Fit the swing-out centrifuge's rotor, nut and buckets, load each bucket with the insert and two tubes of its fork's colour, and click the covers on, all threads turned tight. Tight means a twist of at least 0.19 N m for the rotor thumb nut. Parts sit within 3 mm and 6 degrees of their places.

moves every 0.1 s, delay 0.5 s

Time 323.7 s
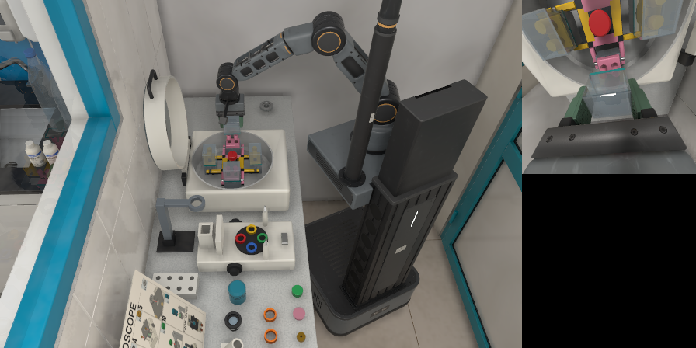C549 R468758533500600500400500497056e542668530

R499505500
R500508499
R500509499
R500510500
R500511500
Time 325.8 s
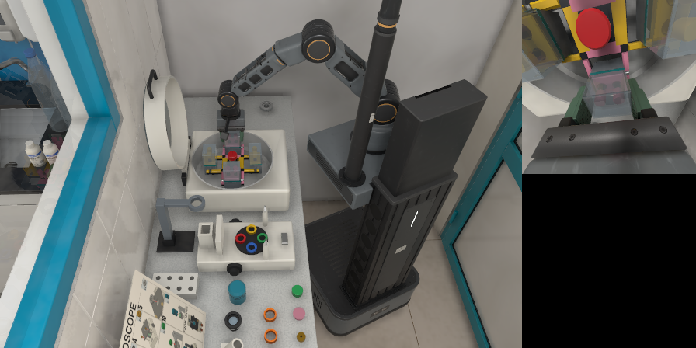C549 R468773533500600500400500497056e536673530

R501515500
R501515500
hold
hold
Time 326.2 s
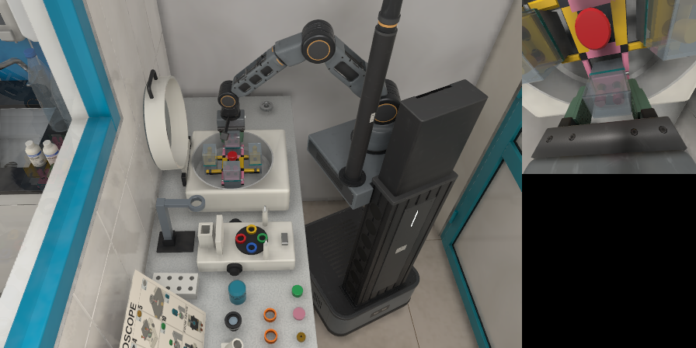C549 R468774533500600500400500497056e536674531

R501509500
R501504500
R501499500
R501495500
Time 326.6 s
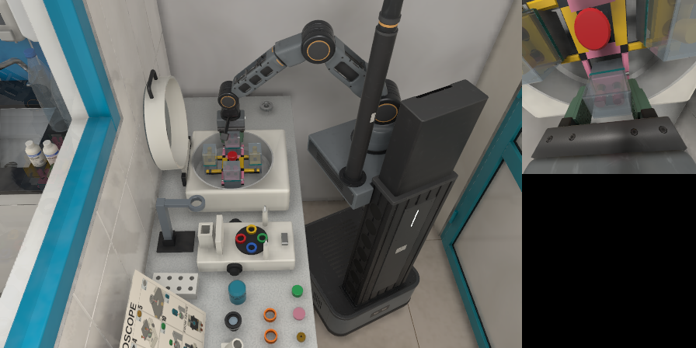C549 R468774533500600500400500497056e535674530

R501495501
R500496501
hold
hold
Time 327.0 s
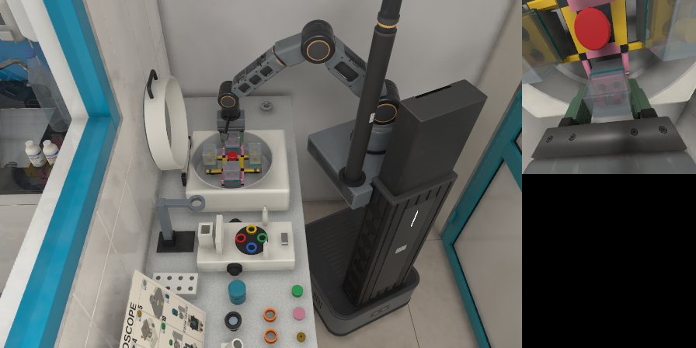C549 R468774533500600500400500497056e536674530

hold
R500500500
R500502499500500501500
hold
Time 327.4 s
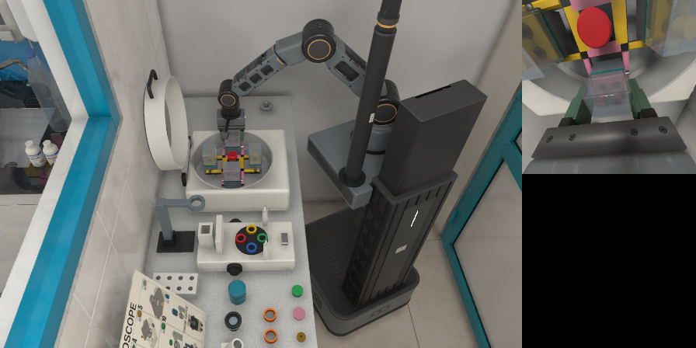C549 R468773533500600500400500497056e537673531

hold
hold
R500500500500500500513
hold
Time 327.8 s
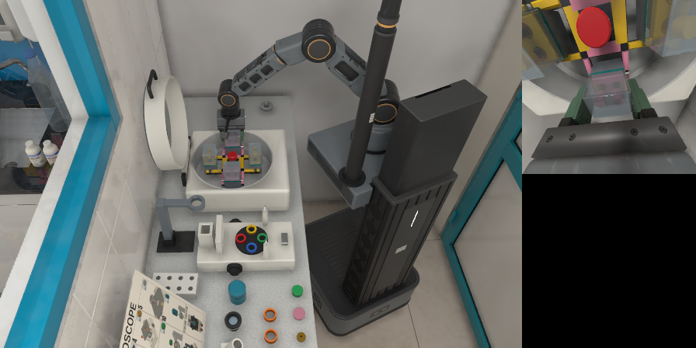C549 R468773533500600500400500497056e536673531

hold
hold
hold
hold
